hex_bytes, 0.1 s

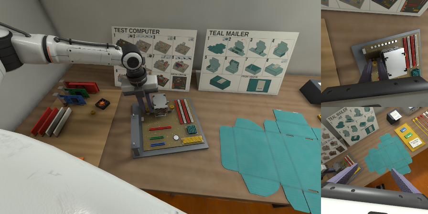R 320 140 110, 14 91 40, 71 19 -68, 128. L -59 478 388, 12 99 1, 99 -12 4, 19. Base. Camera 529, 0 77 64, 100 0 0

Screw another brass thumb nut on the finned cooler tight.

8008008008008008000008007FF8007F27FEA95E56800800800
